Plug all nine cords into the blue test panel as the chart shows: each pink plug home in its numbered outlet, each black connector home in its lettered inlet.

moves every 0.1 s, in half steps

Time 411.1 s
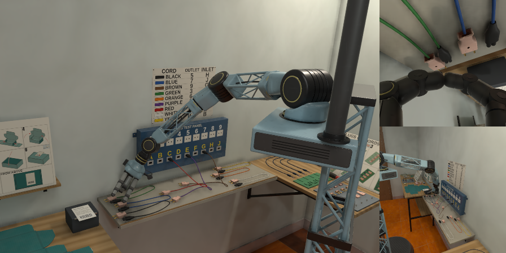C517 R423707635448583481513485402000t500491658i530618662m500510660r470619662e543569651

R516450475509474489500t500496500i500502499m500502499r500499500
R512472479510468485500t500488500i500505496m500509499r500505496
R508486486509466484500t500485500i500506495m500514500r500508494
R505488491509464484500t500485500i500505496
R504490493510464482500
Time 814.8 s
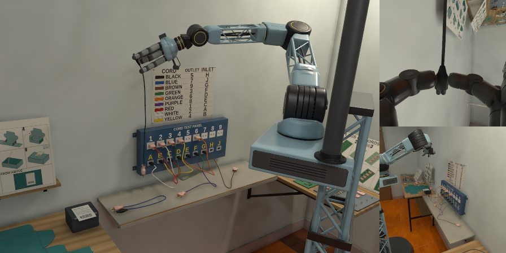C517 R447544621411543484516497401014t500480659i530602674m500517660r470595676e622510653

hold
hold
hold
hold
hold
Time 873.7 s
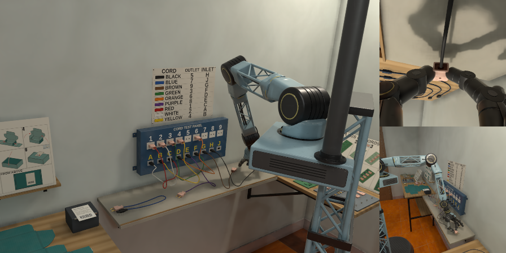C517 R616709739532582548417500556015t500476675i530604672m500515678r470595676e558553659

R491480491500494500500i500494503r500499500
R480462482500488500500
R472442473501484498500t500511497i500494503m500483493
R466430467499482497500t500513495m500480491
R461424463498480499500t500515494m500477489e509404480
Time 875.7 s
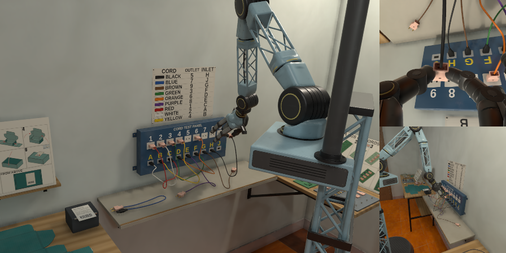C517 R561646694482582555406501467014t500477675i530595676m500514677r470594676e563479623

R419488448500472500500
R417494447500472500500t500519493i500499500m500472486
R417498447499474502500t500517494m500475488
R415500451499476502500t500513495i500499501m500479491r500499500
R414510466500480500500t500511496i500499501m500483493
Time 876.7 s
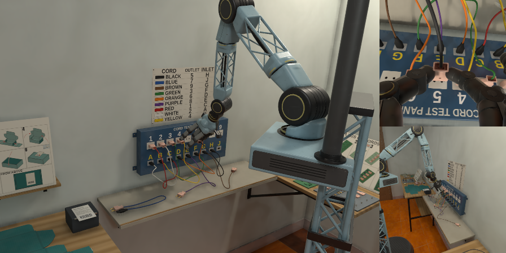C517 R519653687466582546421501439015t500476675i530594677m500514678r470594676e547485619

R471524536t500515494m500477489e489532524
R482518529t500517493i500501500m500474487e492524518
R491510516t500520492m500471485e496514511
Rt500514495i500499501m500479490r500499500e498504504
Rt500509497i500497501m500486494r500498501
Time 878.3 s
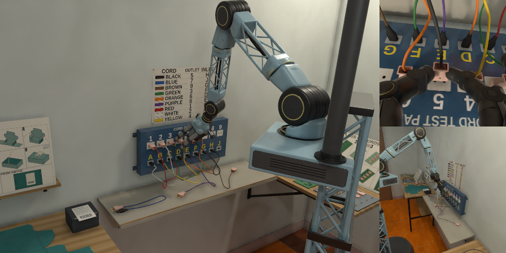C517 R513657696466582546421502439015t500476675i530594676m500514678r470594677e544491624

R493500508
R494500506
R496498507
R497498505t500511497m500484494
Rt500513496m500481492r500501499
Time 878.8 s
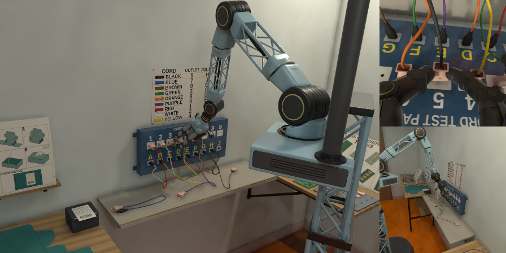C517 R512657698466582546421502439015t500476675i530594676m500514678r470594677e545491624

Rt500515495m500477490
Rt500517493m500474488
R497500505t500521491m500470484
R493500508t500522491m500468484
R491500513t500521491
R489502517
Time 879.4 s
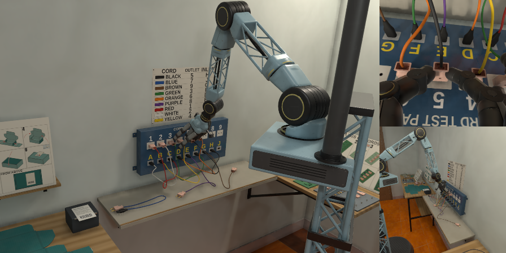C517 R511657699467582546421502439014t500477675i530594676m500514677r470595676e544492624

R490502515
R488502518500500500500
R487504520
Rm500468483
R491504513
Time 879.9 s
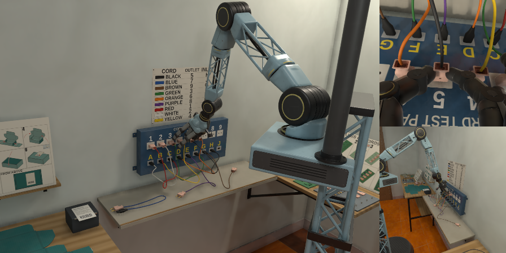C517 R510657700467583546421502439014t500477675i530594676m500514677r470595676e545492625

R492502510
R495500509
hold
hold
hold
R497502505t500515494m500475488
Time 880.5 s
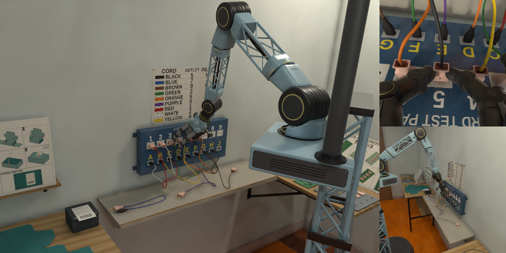C517 R510657700467583546421502439014t500477675i530594676m500514677r470595676e545492625

R498502504t500505499m500491497
Rt500499500m500500501
R498502504m500501500
R498502504t500499500
R499498502m500501499
R502480496t500497500m500502500
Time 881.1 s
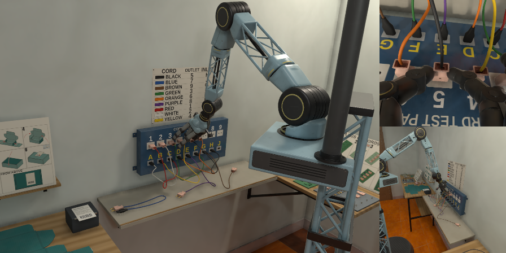C517 R510656700467582546421502439018t500475675i530594676m500517678r470595676e545492625

R507460488t500497500m500503500
R510446465i500504498m500503500r500504498
R508444440i500515492m500506500r500515492
R494452424496498498500i500517491r500517491
R480462416493498496500t500500501i500521487r500516490
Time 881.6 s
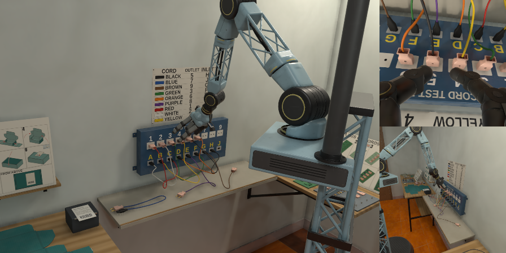C517 R511644689466583545421501439027t500472675i530606670m500522678r470606670e548480614

R458478419488496493500t500501500i500517488r500515490
R438494427482494490500i500512491r500513490
R425502433481494489500t500502500i500507494
R423502437481492489500i500504497r500504496
R426502436480492491500r500505496
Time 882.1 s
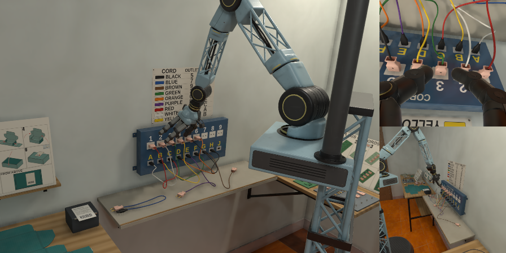C517 R495641669471590532424499435027t500473675i530623658m500524678r470620661e547474606

R432500442482494492500r500505496
R446502457485494494500
R460502469489496496500r500501499
R481502485492498498500
R496500495
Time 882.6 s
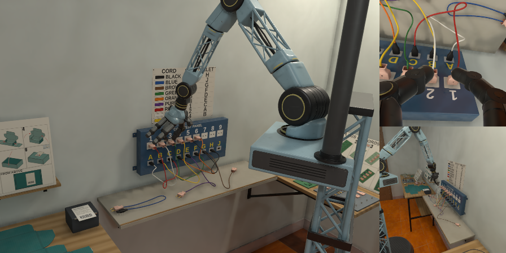C517 R482642658476595520427495432026t500474675i530625657m500524678r470623658e548476610

hold
R500500500500500500500r500502498
hold
hold
Rt500499500m500501500
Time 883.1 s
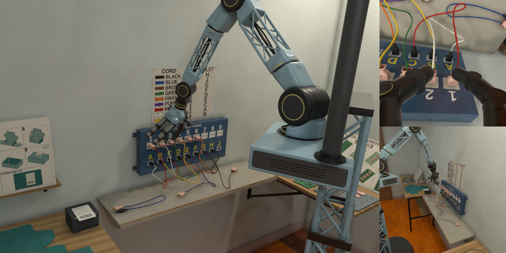C517 R482642658476595519427495432026t500474675i530625657m500524678r470623659e548476610

Rt500490504m500510503
Rt500471507m500531506
Rt500448504m500547504
Rt500443497m500556497
Rt500459495
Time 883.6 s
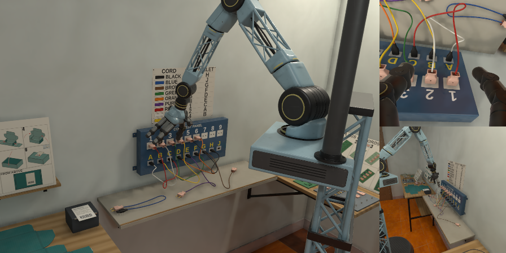C517 R482642658476595519427495432112t500432682i530625657m500568683r470623659e548476610

Rm500523495
Rt500489497
Rt500492497
R498500499t500497498m500498499r500502498
R491504491503498504500t500503499m500494500
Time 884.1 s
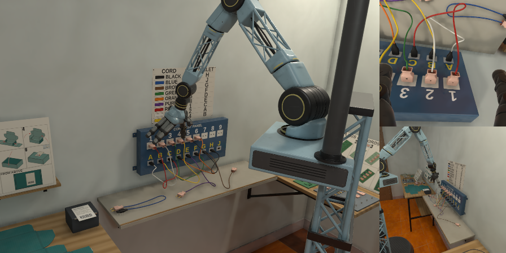C517 R482642658476595519427495432152t500408676i530625657m500590678r470623659e548476610

R484506484504496505500t500508500m500492500
R479508479504494505500t500510500m500491500
R478506478505494507500t500511500m500490500
R478508478505494507500t500509499m500489499
R479508477505494507500t500507499m500490499
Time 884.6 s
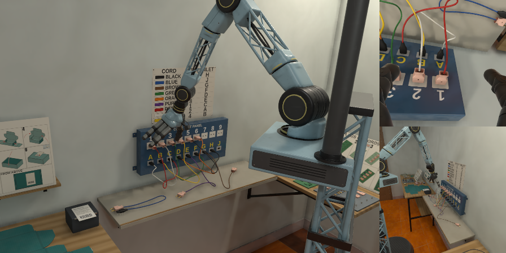C517 R477644653469593522430494428130t500422676i530625657m500575679r470622659e542477606

R478508478503494506500t500506500m500490500
R479506479504494505500t500506500m500490500
R481508480506494506500t500507500m500489500
R479508477505494507500t500508500m500488500
R478508478505494507500t500508500m500488500e480508487
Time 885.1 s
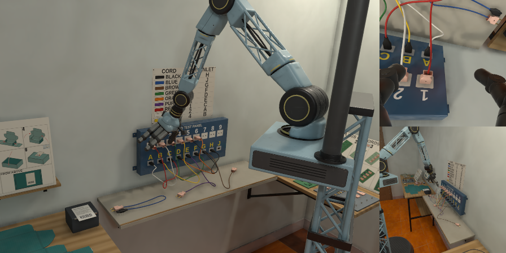C517 R471646647463590524435493424105t500431676i530625657m500559678r470622659e535478600

R478508481503494506500t500508500m500488500e480508487
R481508480503494506500t500509500m500488496e476508482
R479508477506494506500t500509500m500488491e475508479
R478508478506494506500t500509499m500489486e476510482
R479508479505494507500t500509500m500490486e477510480
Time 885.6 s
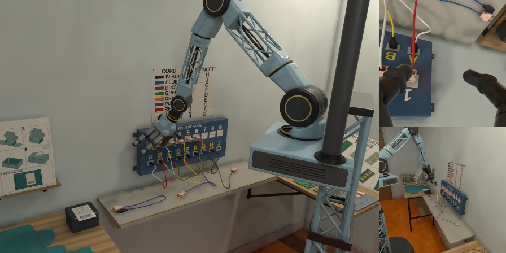C517 R465648642457587525440493420075t500442676i530625657m500540670r470622659e529481596

R479508479505494507500t500509500m500490491e477510480
R479508477503494506500t500510496m500490496e474512481
R476512478503492506500t500511490m500490498e473514483
R474516477505492507500t500512485m500490499e471520486
R472522473506490506500t500511485m500494499e469524490
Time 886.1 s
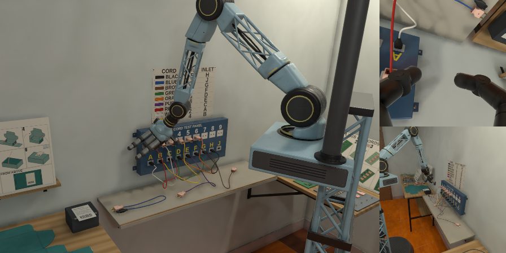C517 R458651636449583525446492416044t500458668i530625657m500525660r470622659e522484591

R473530471506486506500t500510490m500495500e467530493
R475538475504484505500t500508495m500496500
R480542478503484504500t500507499
R484544484501484503500t500506500
R487546486500484500500t500505501
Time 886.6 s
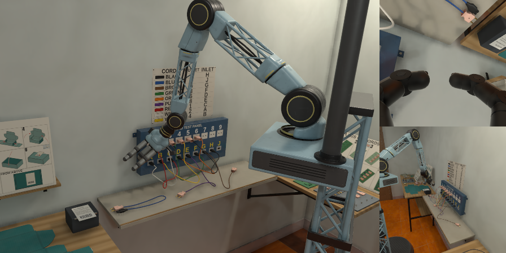C517 R452661629444580520458494409026t500470657i530625657m500519660r470622659e514494593

R491548488499484497500t500506500
R492550489499484497500t500505500
R493550492499484497500t500505500
R493550492499484497500t500505500
R491548491499484497500t500502499i500499501m500495498r500502498
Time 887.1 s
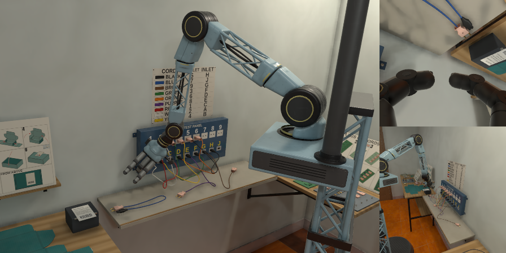C517 R449675626444582512472494404019t500477658i530625657m500519660r470622659e510505600

R492550489499484497500t500501500i500500499m500499500r500503497
R491550491499484497500t500501499m500498499
R493550492499484497500t500501500m500502501r500504496
R493548492499484497500t500501500i500505496e498544533
R491548491499484497500i500505496
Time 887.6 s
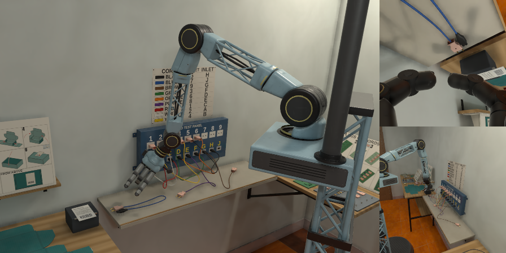C517 R447689623445583503487495401016t500479658i530620661m500518660r470622660e508517607

R491548491499484497500r500505496
R491550491499484497500
R491550491497484496500r500503497
R493550492497484496500t500499500m500502500
R493548492499484497500t500498500m500503500
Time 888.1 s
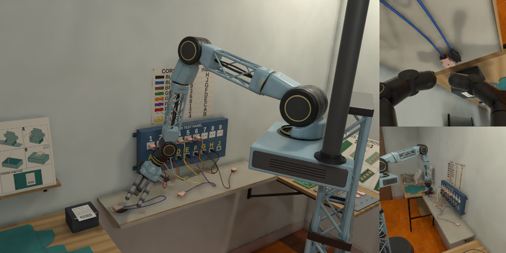C517 R445702621448585494502494400016t500479658i530625657m500518660r470625657e507530614

R492548489499484497500
R491544491499486497500
R494538494499488497500
R496522495
hold
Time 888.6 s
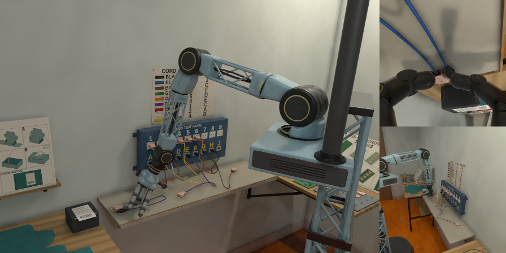C517 R443713618451586487513493401021t500477658i530625657m500521660r470625657e508541620

hold
hold
R508514502504500497500e494506494
R514526503505500496500e486516488
R514532503505500496500e482520483
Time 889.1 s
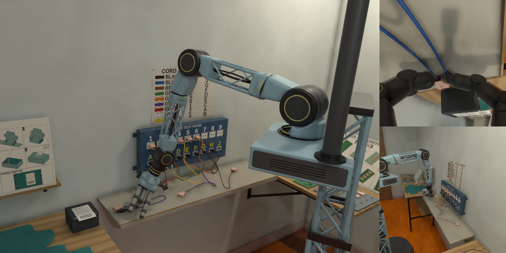C517 R445716619452587489513494401021t500477658i530625657m500521660r470625657e507543619

R511530504506500497500
R508528502
R504522500
R509512489500500500500
R516504475
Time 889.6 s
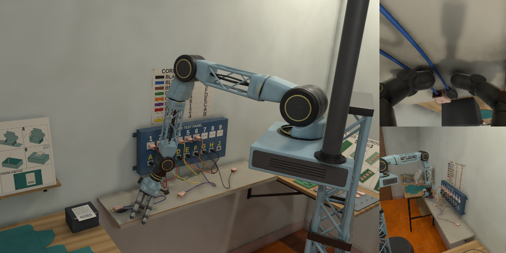C517 R447722619454588491513497401021t500477658i530625657m500521660r470625657e503548615

R518500467
R518500467
R519500469
R516496475t500498500m500501500
R506480485500498500500t500496500m500504500
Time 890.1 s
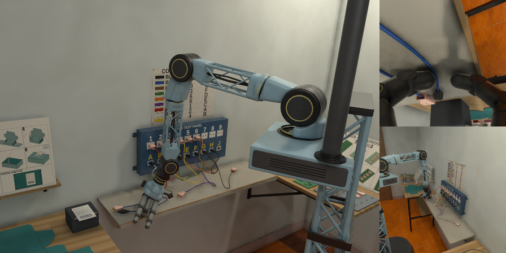C517 R451722611454588491513497401021t500477658i530625657m500521660r470625657e498546607

R496464495500496500500
R482464492498484499500
R470476484498472499500e535488549
R466486483498470499500e546502566
R471492482498474499500e549516573
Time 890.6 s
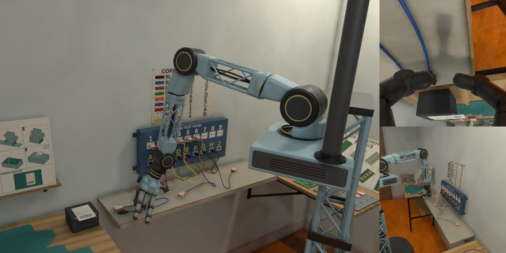C517 R446715607456588483530496405028t500473658i530625657m500525660r470625657e504541615

R472494485498476499500e547520567
R475494488497478501500e525516537
R476496489497480501500e499510502
R482498488498486499500e485504482
R491500491500492500500e488500484
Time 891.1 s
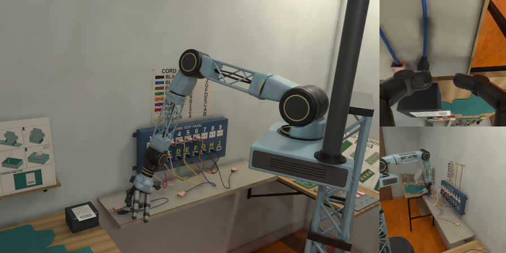C517 R440714603461588474547495412028t500473658i530625657m500525660r470625657e508544621

Re496502495
hold
hold
R496500507499512497500t500501500m500498500
R491500516499524497500
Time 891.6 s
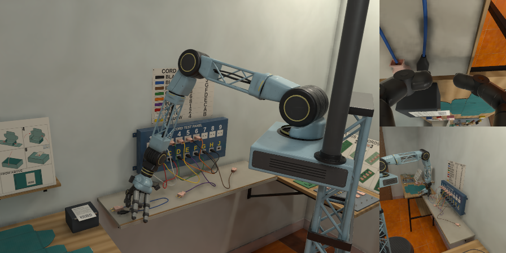C517 R439714603461588475545495411028t500473658i530625657m500525660r470625657e508544620

R489500519499530497500e512504516
R491502520499532497500
R489508517499528497500
R490516515500524496500
R493522512501516498500
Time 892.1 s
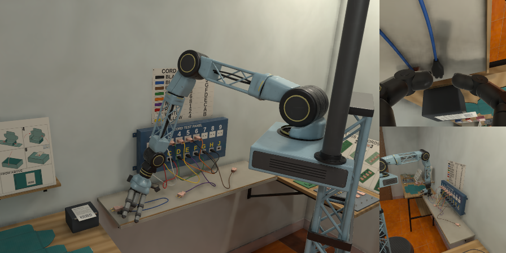C517 R437716608458590485520493402026t500474658i530625657m500523660r470625657e507545619

R494526506
R493526501
R491522500
R496512500
hold
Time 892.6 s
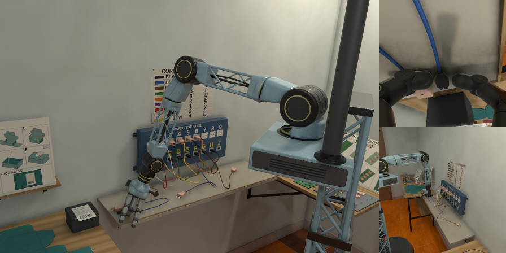C517 R435722609458590486517493402026t500474658i530625657m500523660r470625657e503550616

R498498499
hold
hold
hold
R497500501
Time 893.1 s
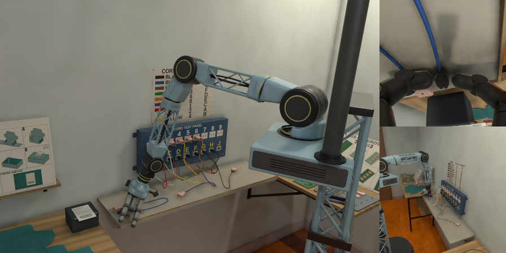C517 R435722609458590486517493402026t500474658i530625657m500523660r470625657e503550616

R495502502t500501500m500498500
Rt500504500m500495500
hold
Rt500504500m500495500
Rt500504500m500495500
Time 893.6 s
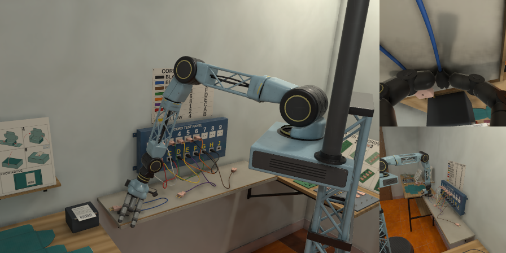C517 R434722609458590487517493402018t500477658i530625657m500518660r470625657e503550616

Rm500495500
Rt500501500m500499500
Rt500504497i500498502m500491495r500497503
Rt500510494i500494505m500483490r500493506
Rt500514492i500493506m500477486r500493506
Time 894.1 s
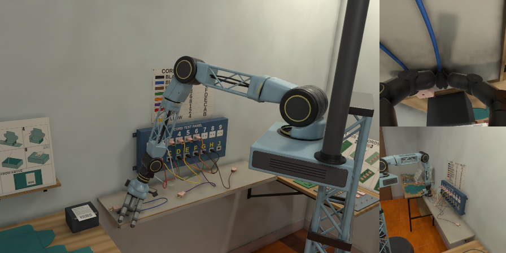C517 R434722609458590487517493402015t500479658i530623658m500516660r470623659e503550616

Ri500492506r500492506
Rt500515492i500492506m500477486r500492506
Ri500492506r500492506
Ri500492505m500477486r500492505
Ri500492505r500492505
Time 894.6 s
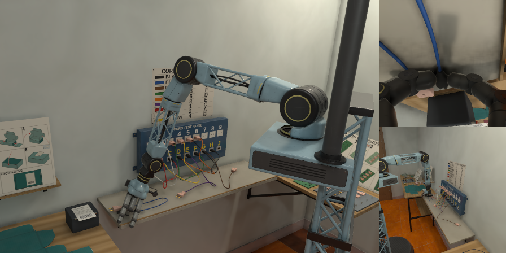C517 R434722609458590487517493402014t500479658i530611667m500516660r470611668e503550616

Ri500492505m500476486r500492505
R501496498i500492505r500492505
R504480500i500492505r500492505
R508460502
R510452503
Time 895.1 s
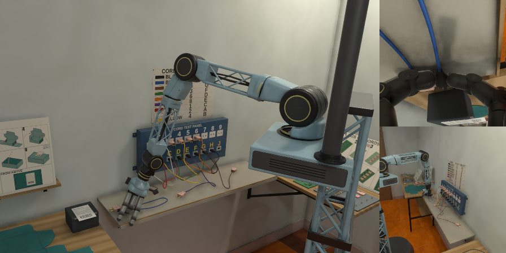C517 R435717609457589487517494402014t500479659i530600675m500516661r470599675e504546616

R511460501
R504476500
hold
hold
hold
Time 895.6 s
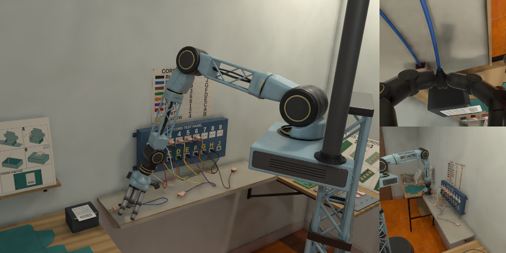C517 R436712609458590487517493402014t500479659i530599675m500516661r470598675e506540616

R509514496503498499500
R518528492506494501500
R520536488508492502500
R518534492509494500500
R514528496
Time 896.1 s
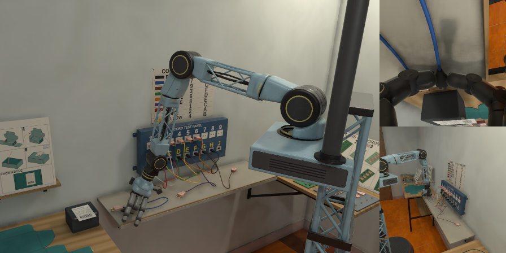C517 R440719607458590489522498402014t500479659i530599675m500516661r470598675e498544606

R505522498t500512493m500481489
R502514501t500504498m500493497
R500504500t500499500m500500501
Rm500501500
Rt500499500
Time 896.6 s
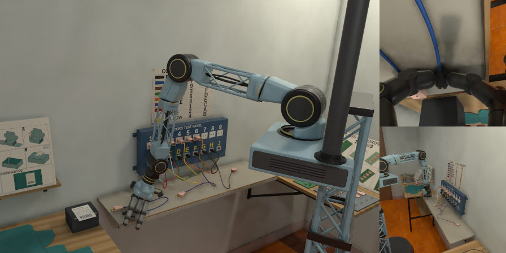C517 R441722607458590490522499402014t500478659i530599675m500516661r470598675e496546604

Rt500498500m500502500
R500500500t500496500m500504500
Rt500495500i500509495m500507500r500509495
Rt500498499i500515491m500505499r500515491
Ri500515490r500519487
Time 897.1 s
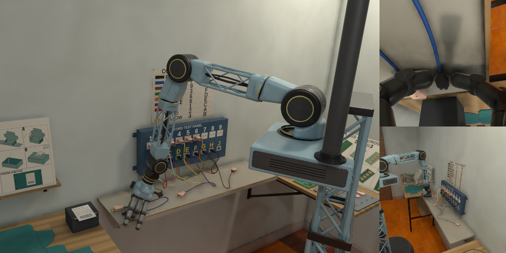C517 R441722607458590490522499402024t500474659i530606671m500522661r470605672e496546604

Ri500513491r500516488
Rt500501500i500511491r500511491
Ri500510492r500508493
Rr500505496
hold
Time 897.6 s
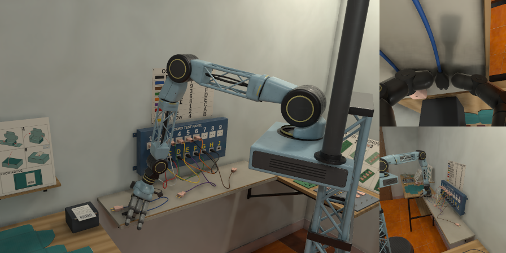C517 R441722607458590490522499402024t500475658i530621661m500522660r470623658e496546604

Ri500504496
R500500500500498500500
R500500500498490499500
R500500500496482500500i500504496
R500500504496480500500i500503497e542514569
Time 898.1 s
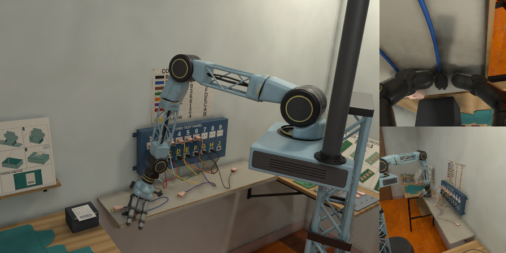C517 R441722607459590487527498404024t500475658i530621660m500522660r470624657e500547610

R500500504496480500500e532512550
R497500501494482499500e512512520
R497500501494484499500i500503497
R501500503496486498500e491504488
R502500501498490499500i500503497
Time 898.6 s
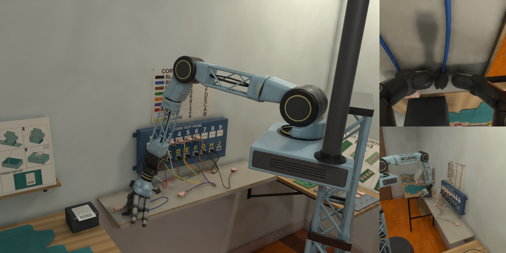C517 R440722607463590476544494410024t500475658i530619662m500522660r470624657e503550615

Ri500503497
R500500500i500503497
Ri500503497
Ri500503497
R496498498
R495498497t500502500i500508493m500498500
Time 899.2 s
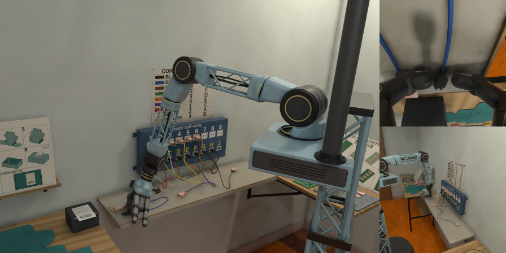C517 R440722607464590475545493411024t500475658i530616665m500522660r470624657e502550614

Rt500505500i500509492m500495500
hold
Rt500504500m500495500
R500500500t500504500m500495500
Rm500495500
